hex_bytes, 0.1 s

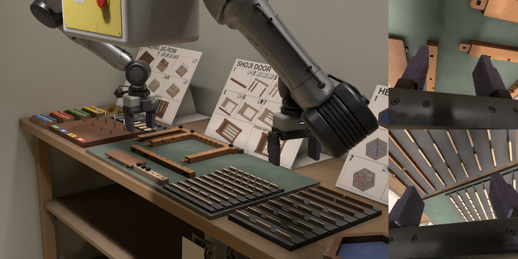R 230 428 1295, 0 100 0, -93 0 -36, 94. L -176 496 1816, 0 100 0, 81 0 59, 64. Base. Camera 581, 0 27 96, 100 1 0

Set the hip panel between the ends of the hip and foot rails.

8008008008008008000007B36EE82E800800800524800800800
